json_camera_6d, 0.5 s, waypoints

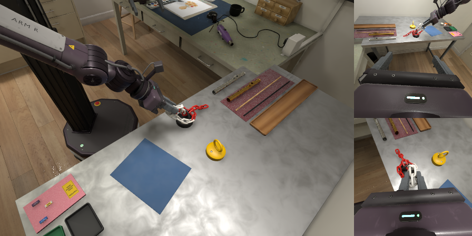R -13 -35 643, 67 36 65, 31 66 -69, 19. L -120 -471 836, 36 91 -19, -91 30 -29, 110. Camera 598, 4 -61 -79
{"right": {"position": [-0.013, -0.035, 0.643], "rotation": [0.674, -0.662, -0.328, 0.310, 0.656, -0.688], "gripper": 0.019}, "left": {"position": [-0.120, -0.471, 0.836], "rotation": [0.212, -0.274, -0.938, -0.909, 0.297, -0.292], "gripper": 0.110}}

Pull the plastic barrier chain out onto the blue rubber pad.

{"right": {"position": [0.028, -0.090, 0.624], "rotation": [0.674, -0.662, -0.328, 0.311, 0.657, -0.687], "gripper": 0.000}, "left": {"position": [-0.120, -0.471, 0.836], "rotation": [0.211, -0.275, -0.938, -0.909, 0.298, -0.292], "gripper": 0.110}}
